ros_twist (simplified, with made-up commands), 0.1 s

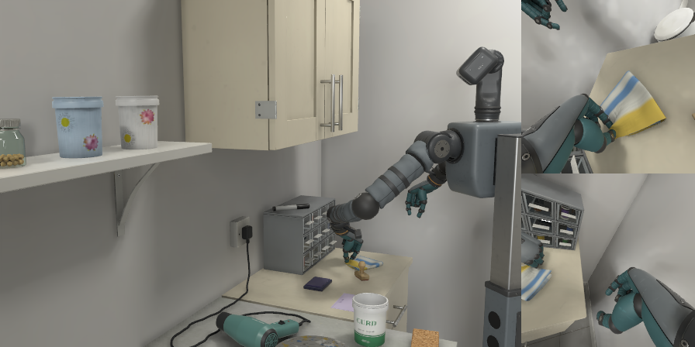R 380 26 173, -3 17 -98, 99 17 0, 20, tips 15 23 124, 15 71 126, 6 43 75, -10 40 66, -21 39 60. L 399 285 15, 27 8 -96, -29 96 -1, 0, tips 15 -38 123, 17 -54 124, 6 -44 69, -10 -40 61, -21 -40 55. Camera -1285 1165 621, 94 -30 -15, -31 -95 -1

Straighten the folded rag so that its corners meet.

right_twist: {linear: {x: 0.001, y: 0.004, z: -0.001}, angular: {x: 0.00, y: 0.00, z: 0.00}}
right_gripper: {position: 0.020}
right_thumb: {thumb_x: 0.000, thumb_y: 0.000, thumb_z: 0.000}
right_index: {index_x: 0.000, index_y: 0.000, index_z: 0.000}
right_middle: {middle_x: 0.000, middle_y: 0.000, middle_z: 0.000}
right_ring: {ring_x: 0.000, ring_y: 0.000, ring_z: 0.000}
right_little: {little_x: 0.000, little_y: 0.000, little_z: 0.000}
left_twist: {linear: {x: -0.006, y: 0.008, z: 0.019}, angular: {x: 0.00, y: 0.00, z: 0.00}}
left_gripper: {position: 0.000}
left_thumb: {thumb_x: 0.000, thumb_y: 0.000, thumb_z: 0.000}
left_index: {index_x: 0.000, index_y: 0.000, index_z: 0.000}
left_middle: {middle_x: 0.000, middle_y: 0.000, middle_z: -0.009}
left_ring: {ring_x: 0.000, ring_y: 0.000, ring_z: 0.000}
left_little: {little_x: 0.000, little_y: 0.000, little_z: 0.000}
